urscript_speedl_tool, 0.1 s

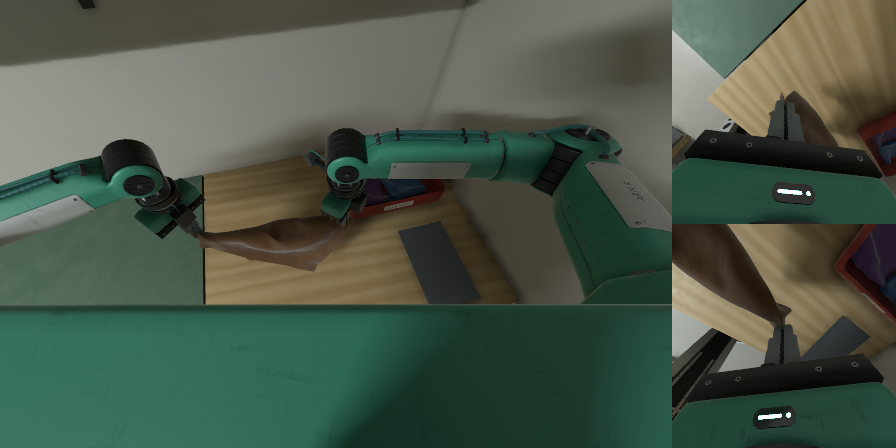R 17 543 326, 0 100 0, 52 0 86, 3. L -323 531 287, 0 100 0, 56 0 83, 2. Base. Head 0 60. Camera 816, 0 87 50, 100 0 0

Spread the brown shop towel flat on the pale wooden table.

speedl(in_tool([0.017, 0.005, -0.037, 0.01, -0.01, -0.18]), a=5) # right
rq_move(246) # right
speedl(in_tool([-0.020, -0.101, -0.016, 0.02, -0.02, -0.33]), a=5) # left
rq_move(254) # left
set_base([0.000, 0.000, 0.00])
set_head([0.00, 0.00])
